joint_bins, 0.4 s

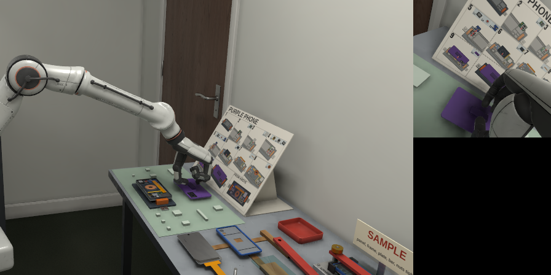R joints 14 28 86 -11 34 -6, 770 -152 803, 0 0 -100, 97 -26 0, 12, tips 24 43 155, 24 91 157, 9 62 106, -14 57 94, -31 56 84. Torso joints 308. Base. Camera -102 -1286 1395, 61 75 -28, 79 -61 8

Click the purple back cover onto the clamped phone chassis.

127 129 130 127 124 132 22 128 128 128 128 128 128 128 128 128 128 128 128 128 128 128 128 128 128 128
